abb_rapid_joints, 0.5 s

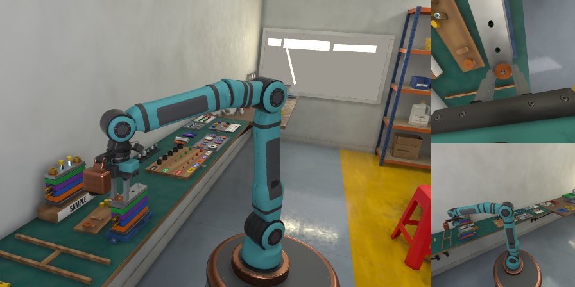R joints -27 2 99 0 78 -40, 614 280 942, 0 0 -100, -92 39 0, 31. Base. Camera 435 1218 1442, -11 -94 -32, -99 9 6
MoveAbsJ [-26.9,2.4,99.0,-0.1,78.3,-40.4], vmax, fine, tool0;
g_MoveTo 31.1;
Set_base [0.0,0.0,0.0];

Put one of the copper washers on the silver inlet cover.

MoveAbsJ [-26.9,2.6,99.8,-0.1,77.2,-40.3], vmax, fine, tool0;
g_MoveTo 27.7;
Set_base [-0.1,-0.1,0.0];
